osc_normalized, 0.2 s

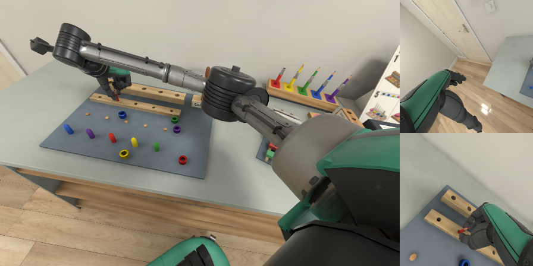R 675 -72 850, 2 2 -100, 76 -65 0, 4, tips 15 33 124, 16 61 125, 6 43 74, -10 40 66, -22 39 60. L 485 288 1289, 0 0 -100, -95 -30 0, 96, tips 15 12 123, 21 -106 124, 4 -106 125, -13 -107 122, -28 -104 102. Base. Head -32 39. Camera 167 -46 1206, 50 -42 -76, -52 -84 12

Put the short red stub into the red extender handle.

[0.000, 0.000, 0.000, 0.000, 0.000, 0.000, 0.99, 0.001, 0.020, 0.000, 0.001, -0.022, 0.000, 0.000, 0.000, 0.000, 0.000, 0.000, 0.000, 0.000, 0.000, 0.000, 0.000, 0.000, 0.000, 0.000, 0.000, 0.000, -1.00, 0.000, 0.000, 0.000, 0.000, 0.000, 0.000, 0.000, 0.000, 0.000, 0.000, 0.000, 0.000, 0.000, 0.000, 0.000, 0.000, 0.000, 0.000, 0.000, 0.000]
